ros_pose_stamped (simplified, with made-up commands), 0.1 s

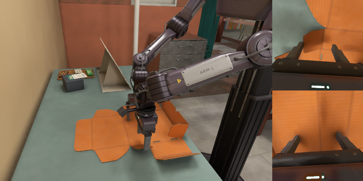R 473 -54 795, 0 8 -100, 100 0 0, 104. L 515 144 833, 0 -4 -100, -1 -100 4, 81. Base. Camera 694 659 1314, -24 -86 -45, -97 25 4
right_pose: {position: {x: 0.4726, y: -0.0543, z: 0.7954}, orientation: {x: -0.705, y: -0.708, z: -0.029, w: 0.028}}
right_gripper: {position: 0.1038}
left_pose: {position: {x: 0.5153, y: 0.1439, z: 0.8333}, orientation: {x: 1.000, y: -0.004, z: 0.001, w: 0.020}}
left_gripper: {position: 0.0810}
base: {forward: 0.0000, left: 0.0000, turn_left: 0.000}

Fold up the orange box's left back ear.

right_pose: {position: {x: 0.4708, y: -0.0555, z: 0.7849}, orientation: {x: -0.705, y: -0.708, z: -0.037, w: 0.025}}
right_gripper: {position: 0.1040}
left_pose: {position: {x: 0.5158, y: 0.1248, z: 0.8462}, orientation: {x: 0.999, y: -0.003, z: 0.000, w: 0.033}}
left_gripper: {position: 0.0658}
base: {forward: 0.0001, left: 0.0000, turn_left: 0.000}
